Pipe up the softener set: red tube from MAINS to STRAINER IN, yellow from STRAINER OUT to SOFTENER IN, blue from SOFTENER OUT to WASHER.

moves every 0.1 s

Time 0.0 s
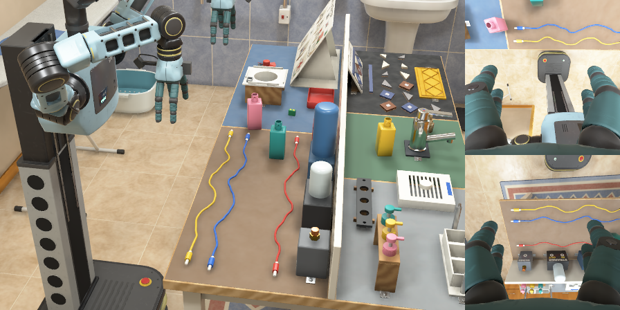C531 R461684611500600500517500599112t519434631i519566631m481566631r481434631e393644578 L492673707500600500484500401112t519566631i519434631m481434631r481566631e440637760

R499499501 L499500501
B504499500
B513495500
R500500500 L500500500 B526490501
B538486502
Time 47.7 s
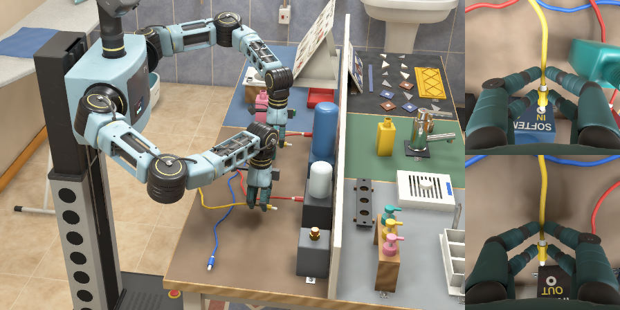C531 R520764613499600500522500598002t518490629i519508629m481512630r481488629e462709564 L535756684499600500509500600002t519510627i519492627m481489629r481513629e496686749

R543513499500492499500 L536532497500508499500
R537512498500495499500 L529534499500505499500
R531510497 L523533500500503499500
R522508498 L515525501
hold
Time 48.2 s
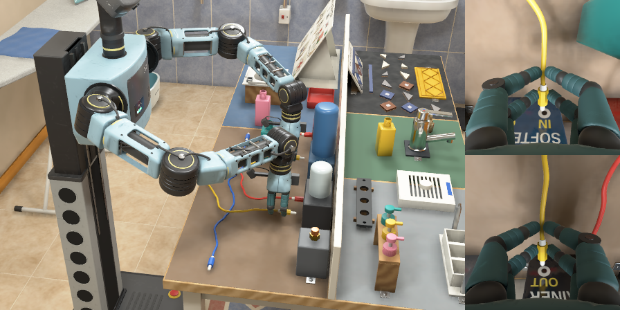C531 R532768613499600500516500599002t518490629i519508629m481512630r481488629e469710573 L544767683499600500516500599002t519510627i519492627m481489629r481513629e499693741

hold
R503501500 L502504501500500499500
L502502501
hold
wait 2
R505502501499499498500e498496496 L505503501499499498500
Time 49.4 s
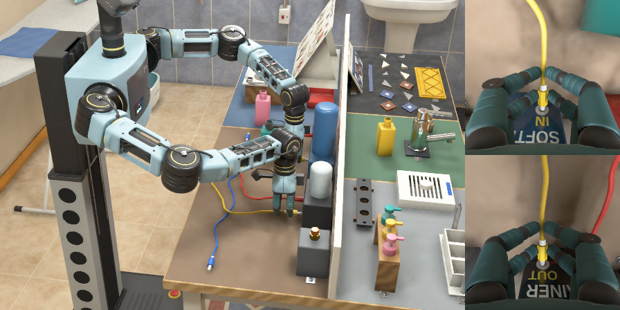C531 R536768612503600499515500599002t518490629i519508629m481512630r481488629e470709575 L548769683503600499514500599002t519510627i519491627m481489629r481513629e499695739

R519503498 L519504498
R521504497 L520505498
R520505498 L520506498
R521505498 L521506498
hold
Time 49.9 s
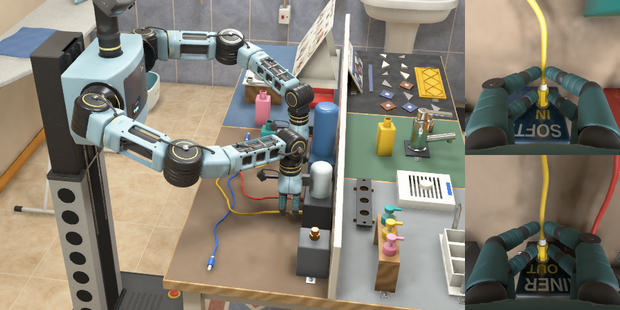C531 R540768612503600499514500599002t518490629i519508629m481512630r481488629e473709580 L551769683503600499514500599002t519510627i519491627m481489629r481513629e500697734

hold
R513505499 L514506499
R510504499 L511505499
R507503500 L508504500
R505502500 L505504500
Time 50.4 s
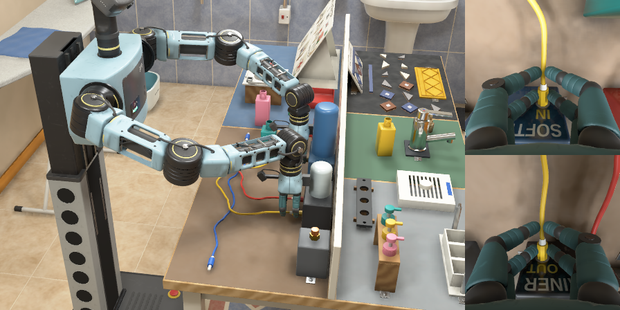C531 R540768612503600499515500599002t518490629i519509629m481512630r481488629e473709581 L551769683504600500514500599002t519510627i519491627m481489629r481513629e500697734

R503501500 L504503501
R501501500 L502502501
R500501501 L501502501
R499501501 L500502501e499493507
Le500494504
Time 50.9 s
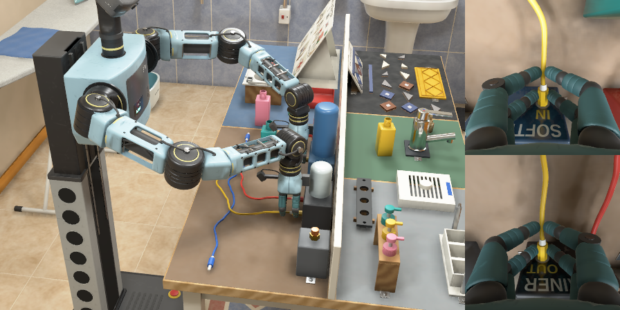C531 R540768612504600499515500599002t518490629i519508629m481512630r481488629e472709578 L551769683504600499514500599002t519510627i519491627m481489629r481513629e500696737

hold
hold
hold
hold
R501501501t500531477i500457459m500454457r500545458 L502502501t500471481i500540464m500543461r500455460
R502501501t500516491i500474482m500470481r500530481 L503502500t500485492i500524485m500528483r500470482
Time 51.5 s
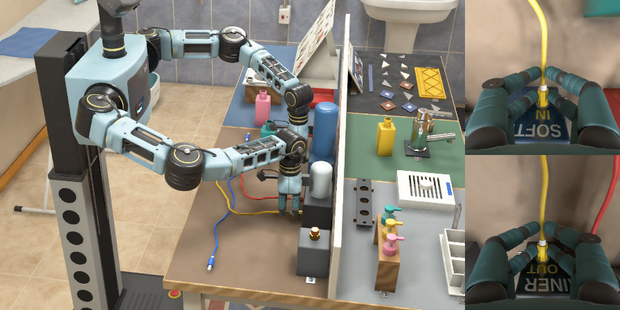C531 R540768612504600499515500599002t518490629i519509629m481512630r481488629e472709577 L551769683504600499514500599003t519510627i519491627m481489629r481513629e500695737

R503501501t500496500i500502499m500498498r500502498 Lt500504502i500498501m500501499r500497499
Rt500488502i500513502m500510501r500491501 Lt500512503i500487503m500489502r500509502
Rt500487503i500516503m500511502r500490502 Lt500514504i500484504m500488502r500510502
Rm500511502r500490502 Lm500488502r500510502
Rt500497501i500506501m500505501r500495501 Lt500503501i500494501m500495501r500505501
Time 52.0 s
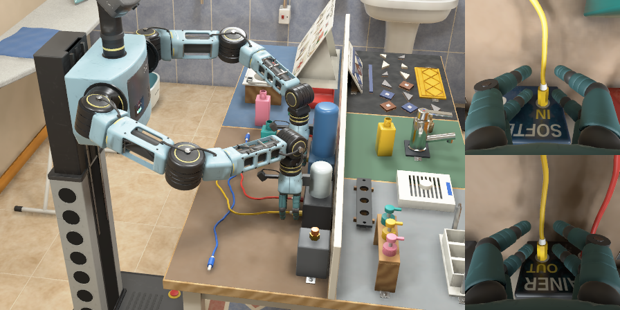C531 R540768612503600499515500599027t518478631i519521631m481522631r481479631e472709578 L552769683504600499514500599028t519523631i519478631m481478631r481522631e500695737

Ri500501500m500501500r500499500 L501502501i500499500m500500501r500501500
R501499500m500499500 L501500501i500501500m500502500r500499500
R499491500500502500500i500499500 L500491502500498500500
R496482499500505500500 L498479504500495501500r500499500
R490475496500510500500 L495466509500490501500
R484472492500514501500 L493457515500486501500
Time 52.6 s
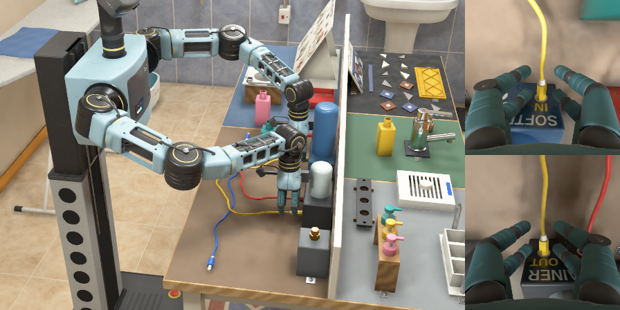C531 R539764611504600499519500598028t518477631i519522631m481522631r481477631e471708576 L551764683503600499510500599029t519523631i519478631m481478631r481522631e499693739

R478476487500519501500e483490472 L491453523500482501500e491472528
R474482484500522501500 L490453529500478501500
R471490481500524501500 L489455535500476501500
R470496480500525501500 L488459538500475501500
R469501479501526501500 L488464540500474501500
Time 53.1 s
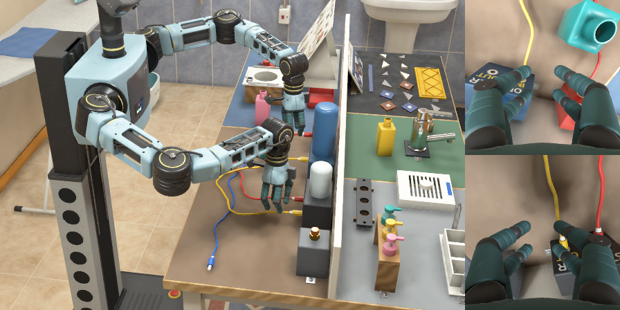C531 R529757605503600498545500589028t518478631i519522631m481522631r481477631e464705565 L546746694503600500483500599029t519523631i519478631m481478631r481522631e495684751

R469504478501526502500 L487469539500474502500
R469506478501526502500 L486475538500474502500
R469506478500526502500 L484480537500474502500
R469505478500526501500 L481487536500474501500e479493531
R469505478500526501500 L479493534500474501500e477494531
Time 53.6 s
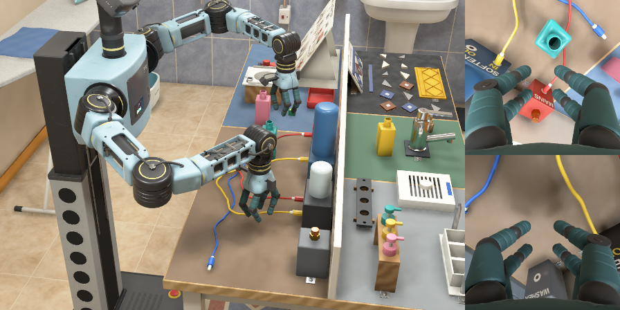C531 R516758596502600499573500569028t518478631i519522631m481522631r481477631e454706556 L540736708502600501451501587029t519523631i519478631m481478631r481522631e488680764

R469504478500526501500 L477501532500474501500
R469504478500526501500 L475507529500475501500
R469503479500526501500 L473514527500475502500
R469503479501526501500 L470520526500475502500
R469502479501526501500 L468527524500474501500
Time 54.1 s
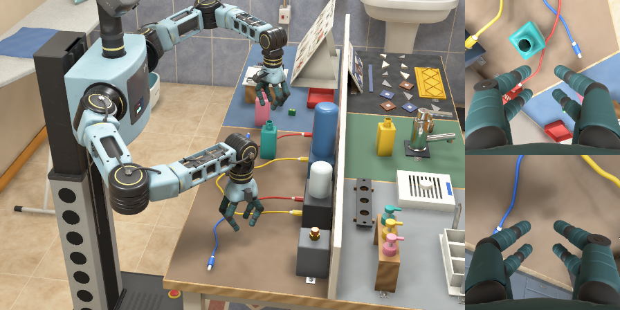C531 R504759588501600499592500540028t518478631i519522631m481522631r481477631e441705548 L530738719501600501425500566029t519523631i519478631m481478631r481522631e479681775

R469502479501526501500 L467532522500474501500
R470502479500526501500 L466536520499474501500
R471504480500526501500 L467539518499475501500
R473508480500526501500 L469544515499475501500
R475511482501525501500 L473547512499476501500
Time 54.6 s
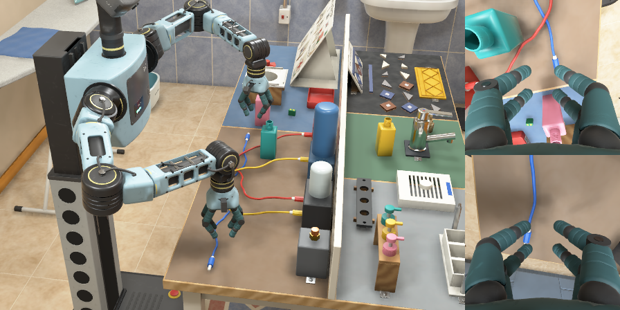C531 R492760579500600499600500507028t518478631i519522631m481522631r481477631e428702543 L517751726500600501407500537029t519523631i519478631m481478631r481522631e468687784

R481515485501522500500 L480546506500479501500
R487516489500517500500 L487541502500483501500
R494513494500511500500 L494529499
hold
L501508500499498500500
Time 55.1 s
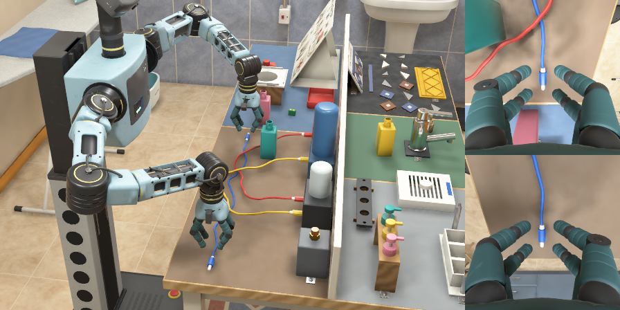C531 R487765575500600500599500485028t518478631i519522631m481522631r481477631e421700541 L511764727499600500401499517029t519523631i519478631m481478631r481522631e467691785

hold
L501502501
hold
R501503500 L501503501500500500500
R501514500 L502514501e501500499
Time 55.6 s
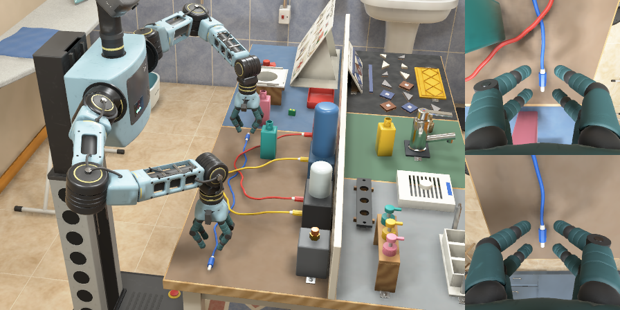C531 R487765575500600500599500484028t518478631i519522631m481522631r481477631e421700541 L511765727500600500401500516029t519523631i519478631m481478631r481522631e466691785

R501526499500500501500 L502527501500499499500e505502498
R502535499 L502536500e508503495
R502536499 L502537500
R501528500 L502528501
R501518501t500507500i500494500m500493500r500506500 L501518501500500500500t500493500i500506500m500506500r500494500
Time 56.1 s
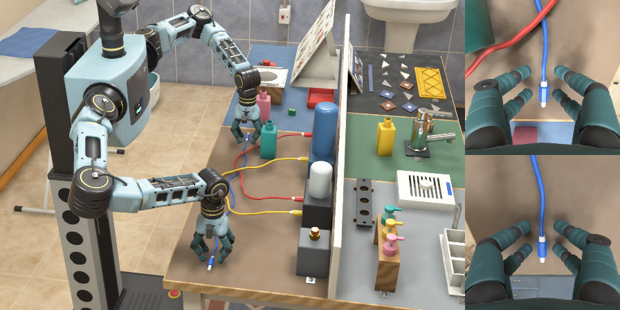C531 R487776575499600500599501484028t518478631i519522631m481522631r481477631e422703542 L511776727500600500401500515028t519522631i519478631m481478631r481522631e469692783

R501509501t500506498i500494498m500493498r500506498 L501510501t500494499i500506499m500506499r500494499
R501505501t500518492i500473488m500473488r500527488 L501506501t500482493i500527489m500527489r500473489
Rt500505500i500496500m500495500r500504500 Lt500495500i500505500m500504500r500495500
Rt500500502i500500502m500504502r500496502 Li500501501m500496501r500503501
Rt500501501i500495500m500492498r500508498 Lt500499500i500504499m500507498r500492497
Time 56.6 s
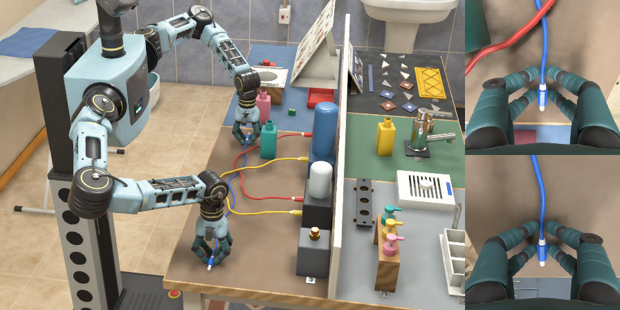C531 R487777575500600500599500484008t518488630i519512630m481514630r481484630e422704542 L511777727500600500401500515007t519512630i519489630m481485630r481515630e470693783

Rt500520489i500469481m500467480r500534480 Lt500480489i500530482m500533481r500467481
Rt500533476i500455458m500453458r500548458 Lt499468477i500544460m500548459r500453459
Rt500535472i500455451m500451450r500549451 Lt499466473i500546452m500549451r500451451
Rt500535473i500455452m500452451
Li500545452
R501501501500499500500 L500501500500501500500
R498492501500493500500 L496492496500507500500
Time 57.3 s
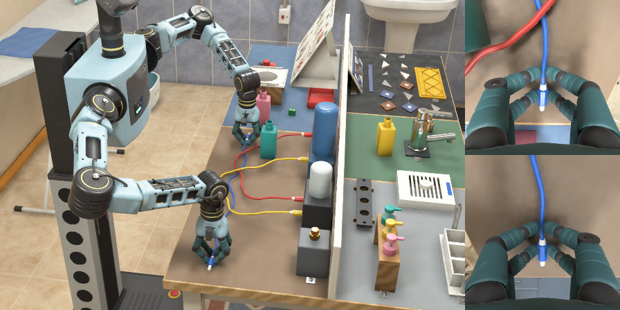C531 R487777575500600500599500485002t518489629i519508629m481512629r481488629e423704542 L511778727501600501401500516002t519510629i519492629m481489629r481513630e470693783

R494482502500486500500 L492482491500514500500
R491476503500480500500 L488477486500520500500
R489477503500477500500 L485478483500523501500
R488482504500475501500 L484483480500525501500
R488488504500475501500 L484488479500526501500
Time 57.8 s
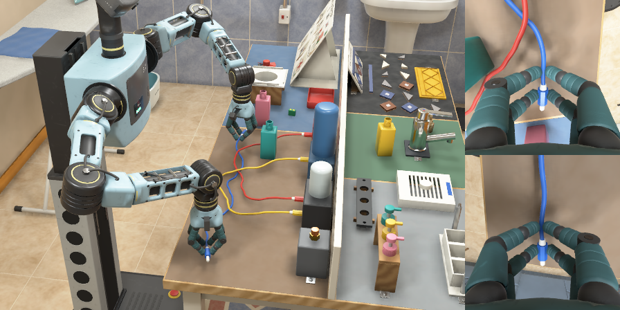C531 R482770575500600500599500511002t518489629i519508629m481512630r481488629e419700541 L506770721501600501409500541002t519510629i519492629m481489629r481513630e469691783

R488493504500474501500 L484493478500526501500
R489495504500474500500 L483496478500526501500
R490495504500474500500 L484496476499526500500
R491493503500474500500 L486494474499526500500
R493489503500475501500 L488489473499525500500e516492486
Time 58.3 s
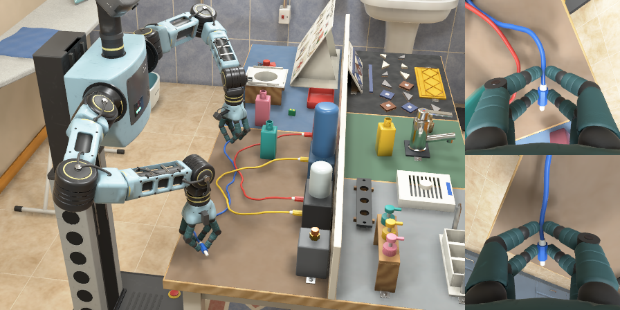C531 R478767576500600500590500544002t518489629i519508629m481512630r481488629e415697541 L499767712501600500428500570002t519510629i519492629m481489629r481513630e473691781

R495484503500475501500 L490485471500525501500e520488483
R498478502500474501500 L492479470500525501500
R500473502500474501500 L495473468500526501500
R503467502501474501500 L497467466500526501500
R505462502501474500500 L500462464499526500500
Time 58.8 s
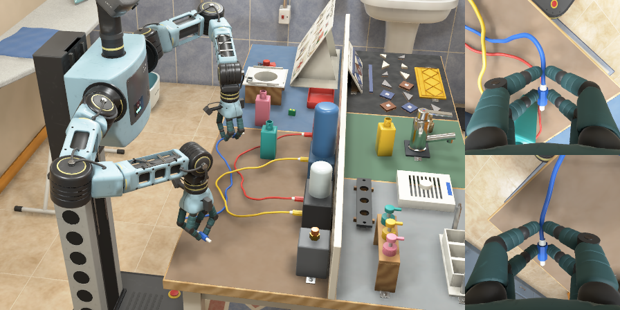C531 R477757577500600500570500571002t518490629i519508629m481512629r481488629e413695540 L497757699500600501455500589002t519510629i519492628m481489629r481513630e481686773

R509458501500475500500 L502459462499526500500
R512458500500474500500 L506459461499526500500
R519463499500474501500 L512464459500526501500
R527472498500474501500 L520472459500526501500e522483458
R539488496500476501500e529506502 L533488459500524501500e522490456
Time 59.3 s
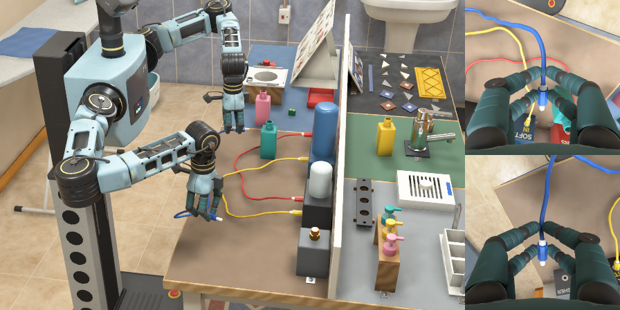C531 R483743576499600500542500591002t518490629i519508629m481512630r481488629e417695541 L500743684500600501488499599002t519510629i519492628m481489629r481513630e490679761

R550506494500478500500 L544505461499522500500e521500455
R557523493500482500500 L552523466499518500500e519509459
R561536492500486500500 L556536472499515500500e517517461
R562543491499489499500 L559543477499511499500e515521461
R561547491499492499500 L560546481499509499500e513525461
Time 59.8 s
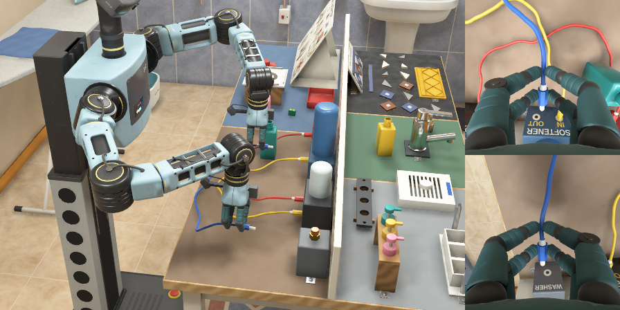C531 R504752574499600501521500598002t518490629i519508629m481512629r481488629e434701544 L520752672499600500510500599002t519510629i519492628m481489629r481513630e497683745

R561547491499494499500 L561547484499506499500e510526462
R559545491499495499500 L559545487500504499500e508526460
R552539492 L553539490500503498500
R542531494 L543531493
R527521496 L528521497
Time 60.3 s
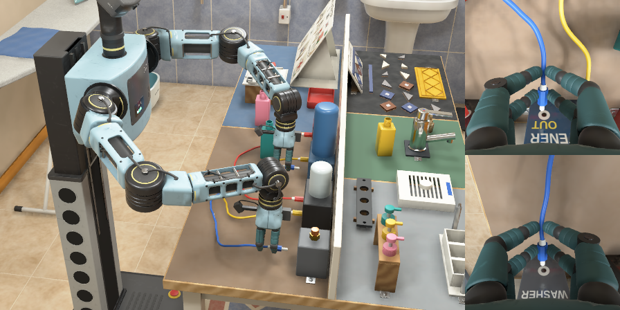C531 R524766571498600501515500599002t518490629i519508629m481512629r481488629e451707554 L539766667499600500516500599002t519510629i519492628m481489629r481513630e500692730

Rt500534473
hold
R503503500
hold
L502502501i500544453
L502502501
R505502501500500498500 L505502501500498499500
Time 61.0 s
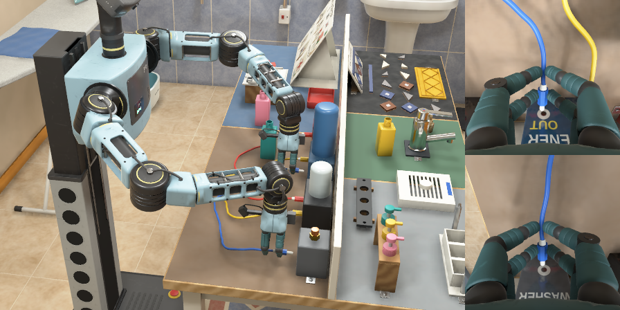C531 R526768570500600500516500599002t518490629i519508629m481512629r481488629e453709556 L542768667500600500516500599002t519510629i519492628m481489629r481513630e500694728

R509502501499499497500 L509503501500496498500
R513502501 L512503500
R515502500 L515503499
R517502499 L517502498
R519503498 L519503498
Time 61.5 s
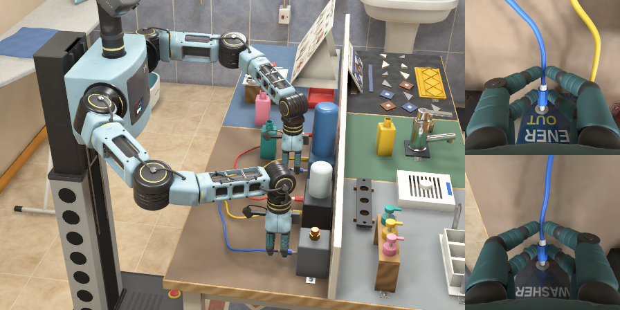C531 R530768570502600499515500599002t518490629i519508629m481512629r481488629e455709558 L545768666502600501512499599002t519510629i519492628m481489629r481513630e500695725

R519503498 L519503498
R521505498 L521504498
R520505498 L520506498
R521505498 L521506498
R520506498 L521506498
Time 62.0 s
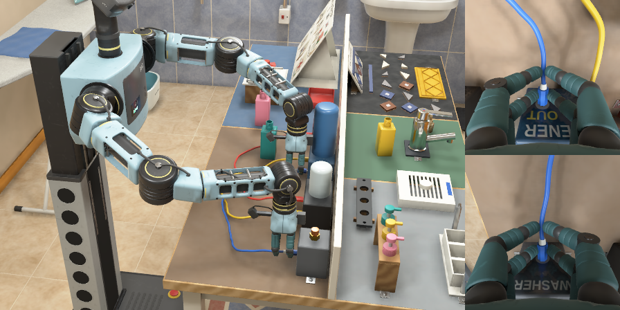C531 R533768570502600499515501599002t518490629i519508629m481512629r481488629e460709562 L548768666502600501513499599002t519510629i519492628m481489629r481513630e500698720

hold
R513506498 L513505499
R510505499 L510504500
R508504499 L508503500499500499500
R505503500 L505503500
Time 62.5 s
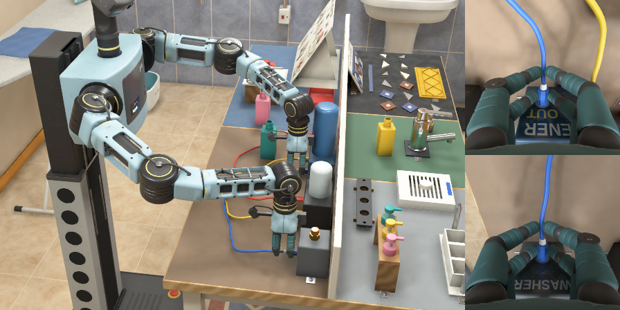C531 R533768570502600499515501599002t518490629i519508629m481512629r481488629e460709562 L549768666502600501512499599002t519510629i519492628m481489629r481513630e500698719

R503502500 L503502501
R502502500 L502501501
R501501501 L501501501
R500501501 L500501501
hold
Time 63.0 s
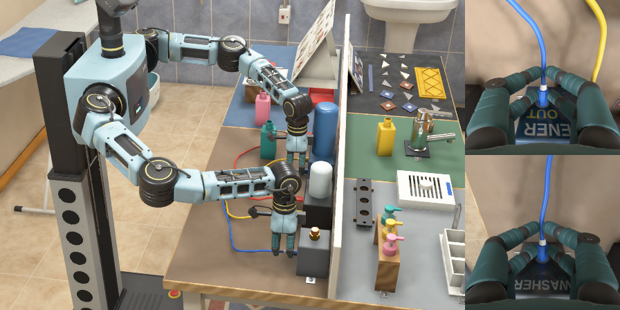C531 R533768570502600499515501599002t518490629i519508629m481512629r481488629e458709560 L548768666503600500512500599002t519510629i519492628m481489629r481513630e500697723

L500501502
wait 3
L500501501
hold
R501502501t500531477i500458459m500454457r500545458 L501501501t499468477i500542460m500545458r500454458
R502502501t500517490i500474482m500470481r500530481 L502501501t499483490i500525483m500529481r500469481
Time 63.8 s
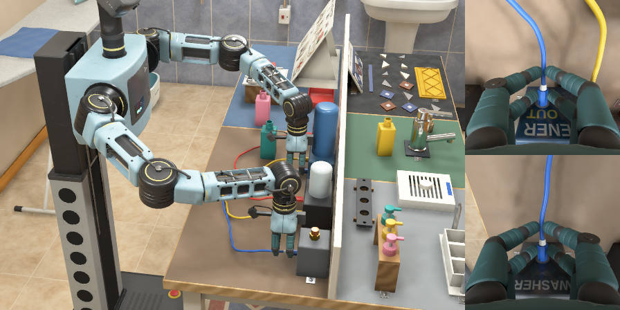C531 R533768570502600499515501599002t518490629i519508629m481512630r481488629e457709560 L548768666503600500513500599002t519510629i519492628m481489629r481513630e500696724

Rt500497500i500502499m500498498r500502498 L503501501t499503500i500498500m500501499r500497499
Rt500489502i500514502m500510501r500491501 Lt499511502i500486503m500490502r500509502
Rt500487503i500517503m500511502r500490502 Lt499513502i500483503m500489501r500510501
Rm500511502r500490502 Li500484503m500489501r500511501
R502501500t500496501i500506501m500505501r500495501 Lt500503501i500493501m500495501r500505501
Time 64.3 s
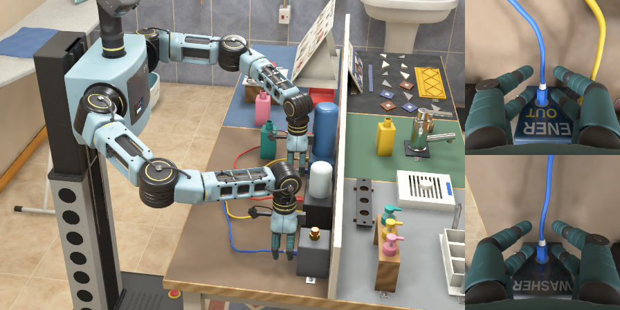C531 R533769570502600499515501599027t518478631i519521631m481522631r481479631e458709560 L549768666503600500512500599028t518522631i519478631m481478631r481522631e500696723

Rt500500499i500501500m500501500r500499500 Li500499500m500499500r500501500
Rt500501500i500499500m500499500 Lt500499500i500502500m500501500
Rt500501500r500501500
R502499501 L501500501m500501500r500499500
R500490501 L499491501e501489503
R497478502e495496493 L496478501e501482506
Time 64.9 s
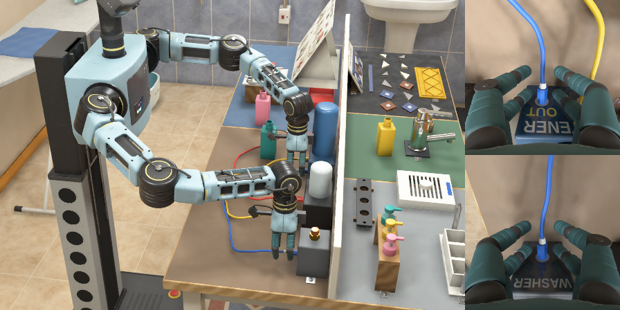C531 R533767570502600499515501599028t518478631i519522631m481522631r481478631e458709560 L548767666503600500512500599028t518522631i519478631m481478631r481522631e500696724

R492464502e489484486 L491464501e501475511
R485454504 L484455502500500501500e500470516
R474448505501500501500 L473449504e498470525
R463447508 L463448507501500502500e496468528
R456447508501500502500 L455448510e494469531
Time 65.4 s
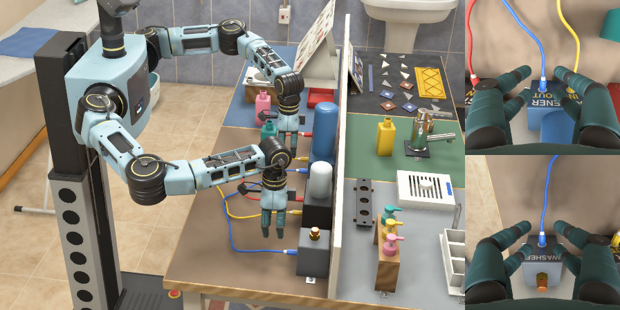C531 R524749571503600500515500599028t518478631i519522631m481522631r481478631e452702554 L540749667503600500512500599028t518522631i519478631m481478631r481522631e500686731

R453449509 L453449511501500503500e492470530
R459455507500500503500 L459456510e492475524
R468464506 L469464508500500503500e493480517
R481477504 L482477505
R491488502
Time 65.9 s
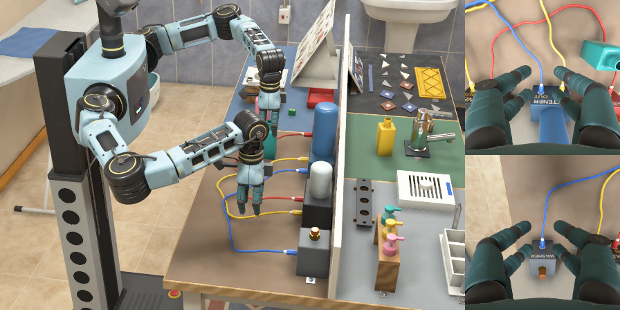C531 R511734573501600500515500599028t518478631i519522631m481522631r481478631e443697548 L526734670501600500512500599028t518522631i519478631m481478631r481522631e497677740

hold
hold
hold
hold
hold
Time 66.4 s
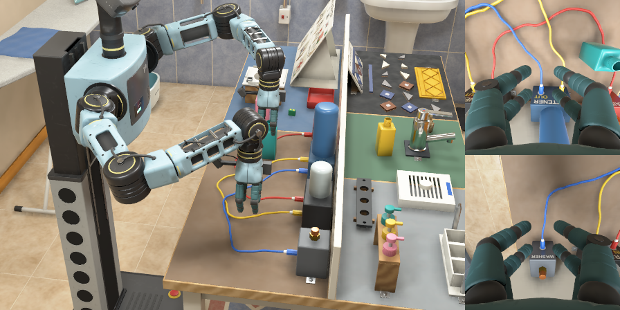C531 R510733573500600500515500599028t518478631i519522631m481522631r481478631e443697547 L526733670500600500512500599028t518522631i519478631m481478631r481522631e497676740

hold
hold
hold
hold
hold
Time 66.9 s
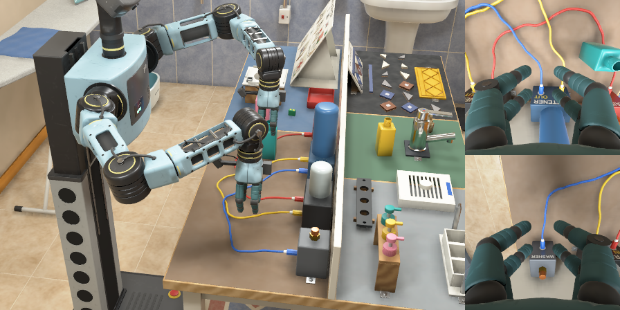C531 R510733573500600500515500599028t518478631i519522631m481522631r481478631e443697547 L526733670500600500512500599028t518522631i519478631m481478631r481522631e497676740

done
